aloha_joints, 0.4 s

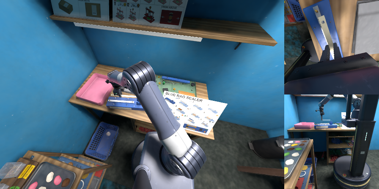R joints -53 60 62 0 58 134, 401 459 929, 0 0 -100, 99 16 0, 15. Torso joints 590. Base. Head 14 56. Camera 10 173 1603, 54 13 -83, 24 -97 0
[-0.932, 1.042, 1.080, -0.001, 1.015, 2.346, 0.13, 0.590, 0.000, 0.000, 0.000, 0.245, 0.977]

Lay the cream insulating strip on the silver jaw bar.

[-1.000, 1.137, 1.010, -0.002, 0.989, 2.407, 0.00, 0.590, 0.000, 0.000, 0.000, 0.244, 0.977]
